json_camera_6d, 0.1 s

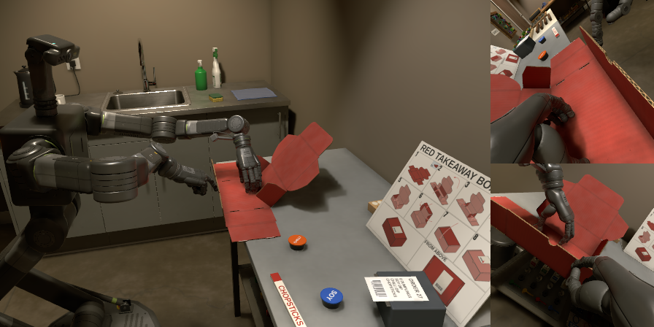R -153 108 1316, 12 82 55, 95 -27 19, 0, tips 33 78 94, 29 109 122, 5 40 64, -10 38 59, -22 37 54. L 0 78 1474, 4 92 40, -30 -37 88, 67, tips 15 -5 124, 21 -87 125, 4 -87 125, -12 -89 122, -28 -91 109. Base. Camera 1530, -3 -92 -40
{"right": {"position": [-0.153, 0.108, 1.316], "rotation": [-0.300, -0.499, 0.813, 0.946, -0.266, 0.186], "gripper": 0.000, "thumb": [0.033, 0.078, 0.094], "index": [0.029, 0.109, 0.122], "middle": [0.005, 0.040, 0.064], "ring": [-0.010, 0.038, 0.059], "little": [-0.022, 0.037, 0.054]}, "left": {"position": [0.000, 0.078, 1.474], "rotation": [-0.954, 0.152, -0.258, -0.297, -0.368, 0.881], "gripper": 0.067, "thumb": [0.015, -0.005, 0.124], "index": [0.021, -0.087, 0.125], "middle": [0.004, -0.087, 0.125], "ring": [-0.012, -0.089, 0.122], "little": [-0.028, -0.091, 0.109]}, "base": [0.000, 0.000, 0.000]}

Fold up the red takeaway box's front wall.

{"right": {"position": [-0.166, 0.136, 1.277], "rotation": [-0.298, -0.530, 0.794, 0.949, -0.257, 0.185], "gripper": 0.000, "thumb": [0.032, 0.078, 0.094], "index": [0.028, 0.109, 0.122], "middle": [0.005, 0.039, 0.064], "ring": [-0.010, 0.037, 0.058], "little": [-0.022, 0.037, 0.054]}, "left": {"position": [-0.001, 0.088, 1.481], "rotation": [-0.954, 0.145, -0.262, -0.298, -0.374, 0.878], "gripper": 0.066, "thumb": [0.015, -0.007, 0.124], "index": [0.021, -0.086, 0.125], "middle": [0.004, -0.088, 0.126], "ring": [-0.012, -0.089, 0.122], "little": [-0.028, -0.091, 0.109]}, "base": [0.000, 0.000, 0.000]}
